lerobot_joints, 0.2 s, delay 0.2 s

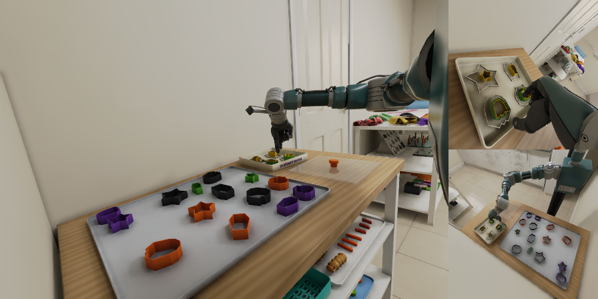R joints 64 70 -62 93 44 -95 91, 539 -481 939, 0 0 -100, 29 -96 0, 34, tips 14 13 124, 15 80 125, 6 43 74, -10 41 65, -22 40 59. Torso joints 666. Base. Camera 128 314 1147, 65 -73 -21, -75 -65 -12
{"j1.pos": 64.4, "j2.pos": 69.6, "j3.pos": -62.2, "j4.pos": 93.0, "j5.pos": 44.2, "j6.pos": -95.5, "j7.pos": 91.0, "grip.pos": 35, "thumb_x.pos": 14.4, "thumb_y.pos": 12.9, "thumb_z.pos": 124.1, "index_x.pos": 14.7, "index_y.pos": 79.6, "index_z.pos": 125.2, "middle_x.pos": 6.4, "middle_y.pos": 43.5, "middle_z.pos": 74.2, "ring_x.pos": -10.0, "ring_y.pos": 40.9, "ring_z.pos": 65.2, "little_x.pos": -21.8, "little_y.pos": 39.6, "little_z.pos": 59.0, "t1.pos": 666.0, "forward.pos": 0.0, "left.pos": 0.0, "turn_left.pos": 0.0}

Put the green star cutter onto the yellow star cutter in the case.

{"j1.pos": 62.5, "j2.pos": 67.8, "j3.pos": -63.5, "j4.pos": 108.4, "j5.pos": 44.3, "j6.pos": -88.5, "j7.pos": 81.4, "grip.pos": 35, "thumb_x.pos": 14.4, "thumb_y.pos": 12.1, "thumb_z.pos": 124.1, "index_x.pos": 14.8, "index_y.pos": 79.8, "index_z.pos": 125.2, "middle_x.pos": 6.4, "middle_y.pos": 43.5, "middle_z.pos": 74.3, "ring_x.pos": -10.0, "ring_y.pos": 39.9, "ring_z.pos": 65.7, "little_x.pos": -21.7, "little_y.pos": 39.7, "little_z.pos": 59.1, "t1.pos": 665.8, "forward.pos": 0.0, "left.pos": 0.1, "turn_left.pos": 0.0}
